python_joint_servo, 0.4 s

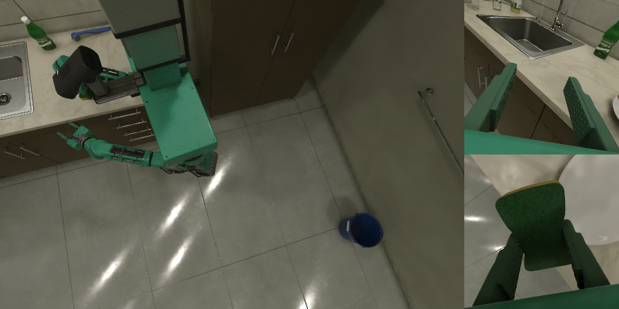R joints 19 -33 77 71 113 156 116, 386 -371 119, 0 0 -100, -37 -93 0, 46. L joints -31 -21 67 46 70 -28 123, 541 -194 160, 60 -79 -15, -80 -60 0, 60. Torso joints 383. Base. Camera 24 522 1392, -18 -22 -96, -92 38 9
right.servo_j([0.335, -0.572, 1.351, 1.242, 1.969, 2.724, 2.017])
right.gripper.move(0.046)
left.servo_j([-0.544, -0.362, 1.174, 0.799, 1.217, -0.490, 2.149])
left.gripper.move(0.060)
torso.move(0.383)
base.move(0.000, 0.000, 0.000)

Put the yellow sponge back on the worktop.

right.servo_j([0.338, -0.485, 1.319, 1.168, 2.017, 2.669, 2.019])
right.gripper.move(0.044)
left.servo_j([-0.544, -0.355, 1.161, 0.799, 1.227, -0.487, 2.137])
torso.move(0.386)
